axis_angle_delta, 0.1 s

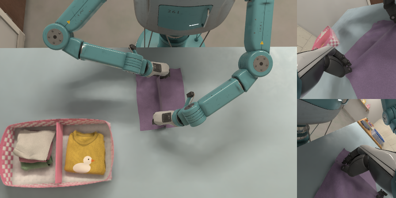R 338 -91 810, 0 0 -100, -5 100 0, 0, tips 17 41 122, 22 54 124, 5 54 124. L 536 -80 810, 0 0 -100, -5 100 0, 0, tips 15 -40 123, 22 -51 125, 5 -49 124. Base. Camera 741 -132 2042, -23 0 -97, -1 100 0

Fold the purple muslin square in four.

right position: 0.0 0.0 1.7; rotation: -0.13 0.93 -0.35 0.1; thumb: 0.2 2.5 -1.2; index: -0.3 -1.6 -0.8; middle: 0.0 -0.9 -0.4
left position: 0.0 0.0 1.7; rotation: -0.09 0.99 -0.09 0.2; thumb: 0.3 -2.8 -1.3; index: -0.4 2.0 -1.0; middle: 0.0 0.7 -0.3
base: 0.0 0.0 0.0
